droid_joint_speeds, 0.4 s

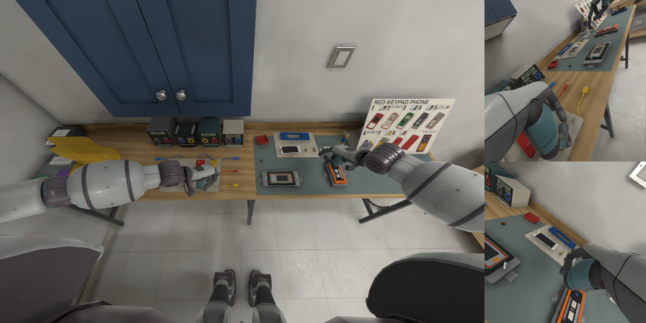R joints 14 71 -29 113 44 -44 31, 544 -413 96, -1 0 -100, 98 18 -1, 0, tips 44 96 117, 40 136 150, 7 50 80. L joints 52 63 -85 120 31 -36 41, 460 172 29, -6 -7 -100, -80 60 0, 0, tips 24 -45 133, 27 -69 136, 9 -54 88. Torso joints 560. Base. Head 2 56. Camera 111 3 758, 56 2 -83, 3 -100 0

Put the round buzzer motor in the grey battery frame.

[0.00, -0.01, 0.00, 0.00, 0.00, 0.00, 0.00, 1.00, 0.000, 0.000, 0.000, 0.000, 0.000, 0.000, 0.000, 0.000, 0.000, 0.35, -0.28, -0.14, -0.03, 0.41, -0.14, -0.37, 1.00, 0.000, 0.000, 0.000, 0.000, 0.000, 0.000, 0.000, 0.000, 0.000, 0.001, 0.000, 0.000, 0.000, 0.00, 0.00]
